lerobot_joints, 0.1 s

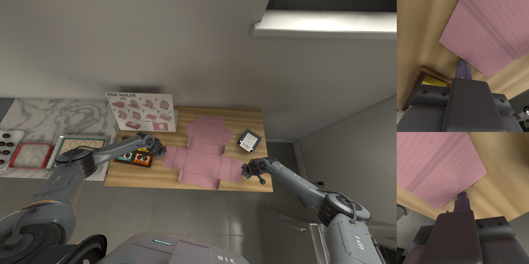R joints 41 38 -93 72 -44 -25 52, 366 -276 12, 0 -1 -100, 88 -47 1, 0. L joints 33 41 -79 71 -46 -28 42, 366 302 12, 0 1 -100, -88 -47 -1, 0. Torso joints 727. Base. Head 12 69. Camera 215 12 974, 36 8 -93, 21 -98 0
{"right_j1.pos": 40.5, "right_j2.pos": 38.4, "right_j3.pos": -92.6, "right_j4.pos": 72.0, "right_j5.pos": -44.0, "right_j6.pos": -25.1, "right_j7.pos": 52.5, "right_grip.pos": 0, "left_j1.pos": 32.8, "left_j2.pos": 40.8, "left_j3.pos": -79.0, "left_j4.pos": 70.9, "left_j5.pos": -46.0, "left_j6.pos": -28.0, "left_j7.pos": 42.4, "left_grip.pos": 0, "t1.pos": 726.7, "forward.pos": 0.0, "left.pos": 0.0, "turn_left.pos": 0.0, "pan.pos": 11.9, "tilt.pos": 68.7}

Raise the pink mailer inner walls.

{"right_j1.pos": 40.9, "right_j2.pos": 39.4, "right_j3.pos": -92.1, "right_j4.pos": 74.1, "right_j5.pos": -44.6, "right_j6.pos": -25.2, "right_j7.pos": 53.0, "right_grip.pos": 0, "left_j1.pos": 33.4, "left_j2.pos": 41.8, "left_j3.pos": -79.3, "left_j4.pos": 72.9, "left_j5.pos": -46.6, "left_j6.pos": -27.8, "left_j7.pos": 43.5, "left_grip.pos": 0, "t1.pos": 726.5, "forward.pos": -0.1, "left.pos": 0.1, "turn_left.pos": 0.0, "pan.pos": 12.1, "tilt.pos": 68.7}
